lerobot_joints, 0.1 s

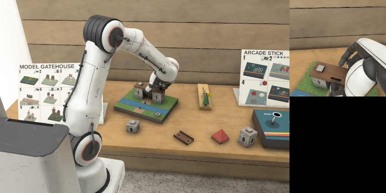R joints 28 19 113 64 42 -71, 663 -113 103, 17 53 -83, 96 -27 1, 32, tips 22 30 161, 22 104 161, 9 64 90, -14 61 80, -31 60 73. Torso joints 457. Base. Camera -521 -351 794, 83 18 -53, 21 -98 -1
{"j1.pos": 28.3, "j2.pos": 19.0, "j3.pos": 112.5, "j4.pos": 63.9, "j5.pos": 41.8, "j6.pos": -70.9, "grip.pos": 24, "thumb_x.pos": 21.8, "thumb_y.pos": 30.4, "thumb_z.pos": 160.5, "index_x.pos": 22.3, "index_y.pos": 104.3, "index_z.pos": 161.0, "middle_x.pos": 9.4, "middle_y.pos": 63.7, "middle_z.pos": 89.7, "ring_x.pos": -13.9, "ring_y.pos": 60.8, "ring_z.pos": 80.0, "little_x.pos": -31.3, "little_y.pos": 59.8, "little_z.pos": 72.7, "t1.pos": 456.6, "forward.pos": 0.0, "left.pos": 0.0, "turn_left.pos": 0.0}

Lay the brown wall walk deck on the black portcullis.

{"j1.pos": 28.4, "j2.pos": 18.8, "j3.pos": 112.3, "j4.pos": 63.3, "j5.pos": 42.1, "j6.pos": -70.3, "grip.pos": 24, "thumb_x.pos": 21.6, "thumb_y.pos": 29.9, "thumb_z.pos": 160.8, "index_x.pos": 22.4, "index_y.pos": 104.5, "index_z.pos": 161.8, "middle_x.pos": 9.4, "middle_y.pos": 61.1, "middle_z.pos": 100.7, "ring_x.pos": -14.0, "ring_y.pos": 58.3, "ring_z.pos": 87.2, "little_x.pos": -30.3, "little_y.pos": 56.3, "little_z.pos": 80.5, "t1.pos": 456.6, "forward.pos": 0.0, "left.pos": -0.2, "turn_left.pos": 0.0}
